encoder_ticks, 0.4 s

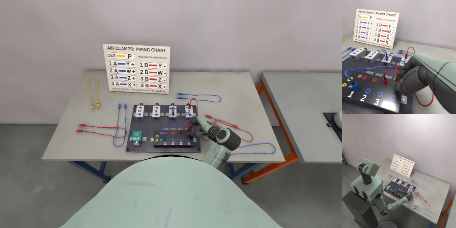R joints 39 -2 118 42 -93 -12, 485 -102 79, 5 49 -87, 100 -9 1, 0, tips 20 44 148, 21 70 151, 8 54 76, -13 52 67. Torso joints 702. Base. Head 0 56. Camera 101 0 811, 56 0 -83, 0 -100 0
2493,2029,3396,2522,988,1908,0,20,44,148,21,70,151,8,54,76,-13,52,67,702,0,0,2048,2049,2685

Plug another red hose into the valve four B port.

2493,2024,3387,2521,996,1900,0,22,65,141,26,48,143,8,53,77,-13,52,67,702,0,0,2048,2049,2685
